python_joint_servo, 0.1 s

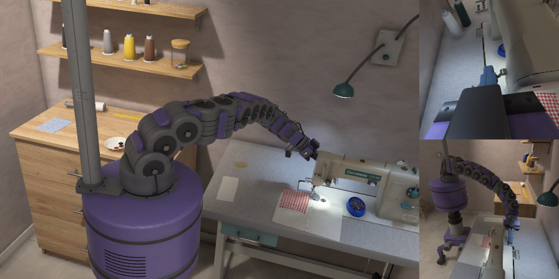R joints 57 31 -17 7 -69 20 110, 556 -598 131, -8 -83 -55, -100 9 -1, 0. Torso joints 156. Base. Camera -817 -297 953, 86 12 -49, 17 -98 6
arm.servo_j([0.997, 0.544, -0.290, 0.124, -1.204, 0.347, 1.923])
arm.gripper.move(0.000)
torso.move(0.156)
base.move(0.000, 0.000, 0.000)

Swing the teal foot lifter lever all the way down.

arm.servo_j([1.000, 0.543, -0.290, 0.128, -1.195, 0.350, 1.926])
base.move(0.000, 0.000, -0.001)
